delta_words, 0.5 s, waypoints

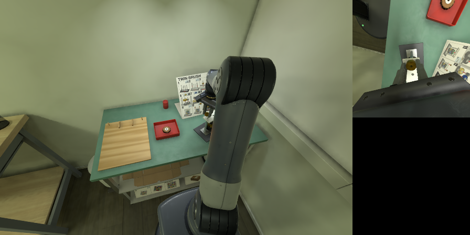R 176 527 539, 0 100 -1, -72 1 69, 26. Base. Head -16 46. Camera 1543, 0 72 69, 100 0 0

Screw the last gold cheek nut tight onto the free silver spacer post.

R right 14 down 12 away 8 ccw 20 close 10 E499500
